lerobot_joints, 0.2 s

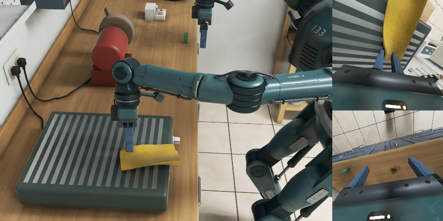R joints 101 51 -89 109 -80 97 -122, 429 -217 171, 0 0 -100, 0 100 0, 110. L joints 92 20 -95 39 -104 97 -155, 631 307 106, -3 34 -94, -12 93 34, 20. Torso joints 381. Camera 487 1044 818, 5 -78 -62, -100 -6 0
{"right_j1.pos": 101.4, "right_j2.pos": 51.4, "right_j3.pos": -88.9, "right_j4.pos": 108.7, "right_j5.pos": -79.9, "right_j6.pos": 97.2, "right_j7.pos": -121.9, "right_grip.pos": 100, "left_j1.pos": 92.0, "left_j2.pos": 19.9, "left_j3.pos": -94.7, "left_j4.pos": 39.3, "left_j5.pos": -104.0, "left_j6.pos": 97.2, "left_j7.pos": -154.8, "left_grip.pos": 18, "t1.pos": 381.5}

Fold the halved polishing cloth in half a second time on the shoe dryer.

{"right_j1.pos": 101.5, "right_j2.pos": 51.3, "right_j3.pos": -88.9, "right_j4.pos": 108.8, "right_j5.pos": -79.9, "right_j6.pos": 97.2, "right_j7.pos": -121.9, "right_grip.pos": 100, "left_j1.pos": 93.6, "left_j2.pos": 20.8, "left_j3.pos": -93.9, "left_j4.pos": 41.3, "left_j5.pos": -103.3, "left_j6.pos": 98.6, "left_j7.pos": -152.4, "left_grip.pos": 49, "t1.pos": 381.5}
